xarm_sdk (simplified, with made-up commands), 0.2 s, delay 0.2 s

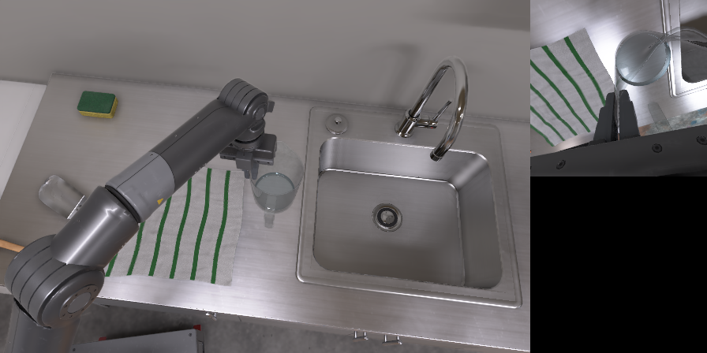R 498 -484 170, -15 -2 -99, -30 -95 7, 5. Camera 118 -463 995, 41 -6 -91, -12 -99 1
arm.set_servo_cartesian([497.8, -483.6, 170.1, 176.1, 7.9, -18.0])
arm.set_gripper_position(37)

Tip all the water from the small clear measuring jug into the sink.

arm.set_servo_cartesian([428.1, -563.4, 170.0, 175.7, 8.6, -9.7])
arm.set_gripper_position(0)
